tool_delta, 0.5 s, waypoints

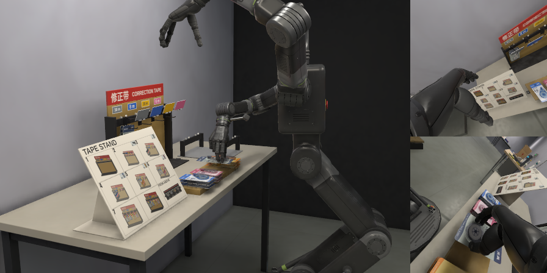R 71 458 1851, -1 100 0, -29 0 -96, 50, tips 15 12 124, 24 77 125, 6 76 125, -10 40 60, -21 40 55. L -74 -25 1453, 0 100 0, 97 0 -26, 96, tips 15 12 123, 21 -106 124, 4 -106 125, -13 -107 122, -28 -104 102. Base. Camera 542, 0 19 98, 100 1 0

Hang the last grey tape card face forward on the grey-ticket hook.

R443548462501464503485t501526496i498487498m500488497r500501496l500501497 L500500500 B500500500
